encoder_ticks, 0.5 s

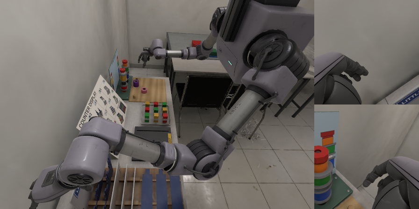R joints -8 39 101 6 -66 88, 458 -536 1012, 30 15 -94, 39 -92 -2, 47, tips 15 4 124, 24 88 125, 5 43 74, -11 41 66, -27 38 60. L joints 33 27 88 29 -84 -1, 615 441 1146, 0 -3 -100, -100 1 0, 96, tips 15 12 123, 26 -105 124, 5 -106 125, -16 -106 122, -40 -102 103. Torso joints 625. Base. Camera 397 611 1633, -6 -73 -68, -100 2 7
1954,2497,3202,2121,1296,3052,47,15,4,124,24,88,125,5,43,74,-11,41,66,-27,38,60,2423,2357,3047,2374,1094,2040,96,15,12,123,26,-105,124,5,-106,125,-16,-106,122,-40,-102,103,625,0,0,2048

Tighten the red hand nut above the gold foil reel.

1939,2512,3201,2132,1317,3062,47,15,4,124,24,89,125,5,43,74,-12,41,66,-27,38,60,2423,2357,3047,2373,1095,2040,96,15,12,123,26,-105,124,5,-106,125,-16,-106,122,-40,-102,103,625,0,0,2048
